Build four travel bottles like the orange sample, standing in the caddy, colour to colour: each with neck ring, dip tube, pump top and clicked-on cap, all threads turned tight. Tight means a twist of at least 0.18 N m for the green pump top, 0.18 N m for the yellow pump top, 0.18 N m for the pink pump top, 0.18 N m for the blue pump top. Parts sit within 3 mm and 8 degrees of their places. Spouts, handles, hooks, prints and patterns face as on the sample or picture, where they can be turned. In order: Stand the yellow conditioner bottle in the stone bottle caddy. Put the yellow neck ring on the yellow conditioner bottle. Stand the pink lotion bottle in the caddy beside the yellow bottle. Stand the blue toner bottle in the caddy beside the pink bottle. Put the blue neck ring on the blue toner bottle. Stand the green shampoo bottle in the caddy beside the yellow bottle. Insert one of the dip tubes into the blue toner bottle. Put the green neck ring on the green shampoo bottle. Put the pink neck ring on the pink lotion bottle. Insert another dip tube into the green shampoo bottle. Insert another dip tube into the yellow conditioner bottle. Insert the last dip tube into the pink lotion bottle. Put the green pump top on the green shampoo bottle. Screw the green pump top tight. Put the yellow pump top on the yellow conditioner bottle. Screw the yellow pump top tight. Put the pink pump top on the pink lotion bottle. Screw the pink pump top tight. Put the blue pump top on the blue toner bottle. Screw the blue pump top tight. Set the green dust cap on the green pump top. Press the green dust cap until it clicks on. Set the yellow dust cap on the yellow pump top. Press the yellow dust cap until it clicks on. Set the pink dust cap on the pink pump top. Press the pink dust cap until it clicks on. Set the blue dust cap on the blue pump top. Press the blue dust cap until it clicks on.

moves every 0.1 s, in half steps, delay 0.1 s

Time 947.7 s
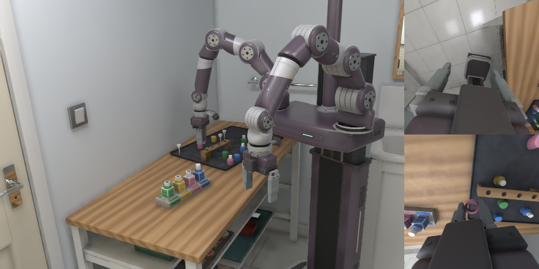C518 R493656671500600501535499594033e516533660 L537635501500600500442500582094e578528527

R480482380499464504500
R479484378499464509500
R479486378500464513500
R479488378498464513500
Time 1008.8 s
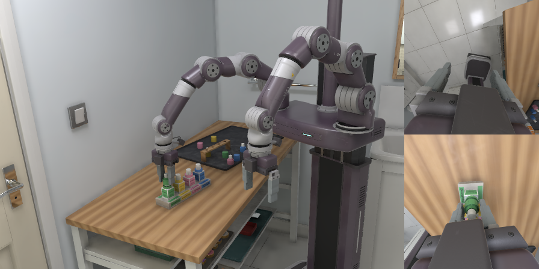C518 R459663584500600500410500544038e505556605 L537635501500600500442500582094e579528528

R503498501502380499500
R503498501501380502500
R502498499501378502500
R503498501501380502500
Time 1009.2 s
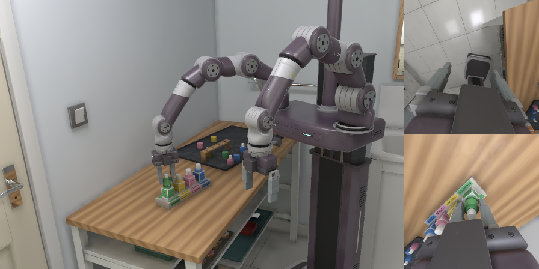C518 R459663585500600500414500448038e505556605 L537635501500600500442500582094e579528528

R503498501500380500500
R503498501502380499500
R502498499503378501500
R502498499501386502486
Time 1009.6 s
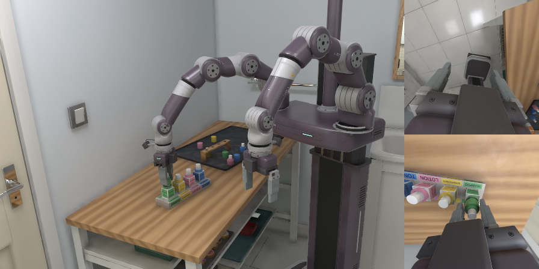C518 R459663584500600500487500401038e505556605 L537635501500600500442500582094e579528528

R503496501500430500500
R503498501500474500500
R501498502
hold
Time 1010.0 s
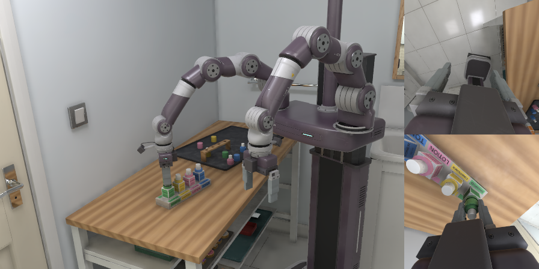C518 R459663584500600500519500402031e505556605 L537635501500600500442500582094e579528528

R501498502500500500490
hold
hold
R503498501501550502500
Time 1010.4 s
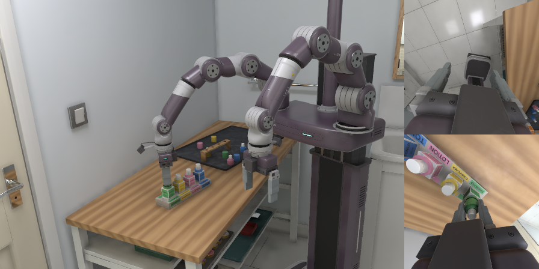C518 R459663584501600500519500402031e505556605 L537635501500600500442500582094e579528528

R503498501501600502500
R503498501500620500500
R503498501500620500500
R503498501498620501500
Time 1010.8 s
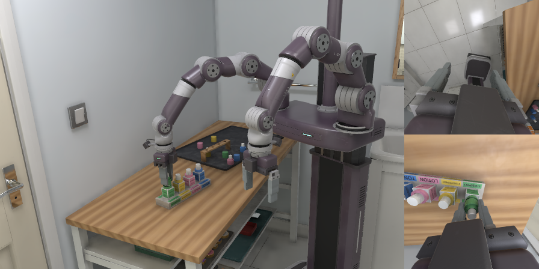C518 R459663585500600500442500418031e505556605 L537635501500600500442500582094e579528528

R502498499498620501500
R500498500497622499500
R500498500497622499500
R502498499498622501500
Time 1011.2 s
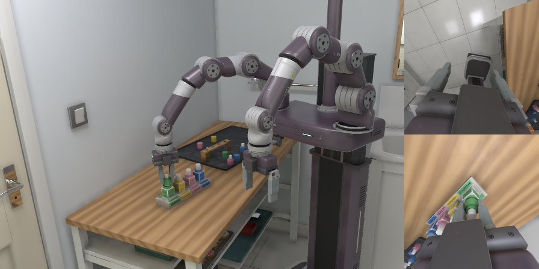C518 R459663585500600500402500482031e505556605 L537635501500600500442500582094e579528528

R502498499500622500500
R502498499498620501500
R500498500498620501500
R500498500498622501500
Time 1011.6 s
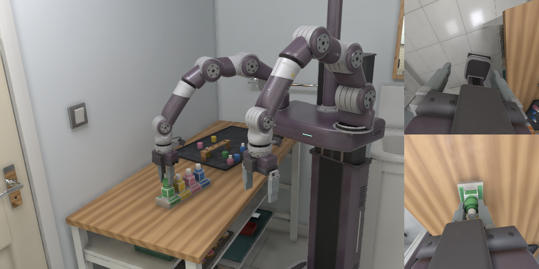C518 R460663585500600500424500565031e505556605 L537635501500600500442500582094e579528528

R502498499498622501500
R503498501498620501500
R502498499498620501500
R502498499498622501500
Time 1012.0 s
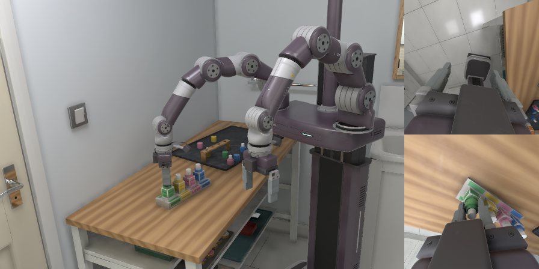C518 R460663585500600500503500600031e505556605 L537635501500600500442500582094e579528528

R502498499498622501500
R500498500498620501500
R500498500498620501500
R500498500498620501500
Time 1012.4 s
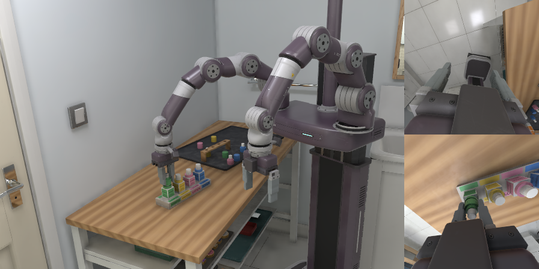C518 R460664585501600501580499560031e505557605 L537635501500600500442500582094e579528528

R500498500499622503500
R500498500499622503500
R500498500499620503500
R500498500499620503500
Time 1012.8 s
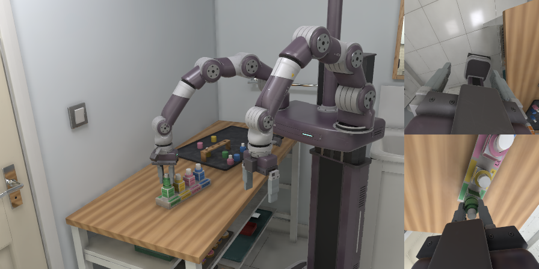C518 R460664585501600501597499475031e505557605 L537635501500600500442500582094e579528528

R500498500499614503510
R500498500499572503507
hold
R504498501500504500500
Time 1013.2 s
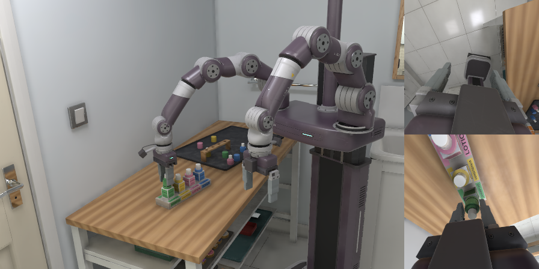C518 R459664585500600500562500422038e505557605 L537635501500600500442500582094e579528528

R504498501500492500500
R503498501500454500500
R503498501501414502500e494498496 Le497504499
R502498499501394502500
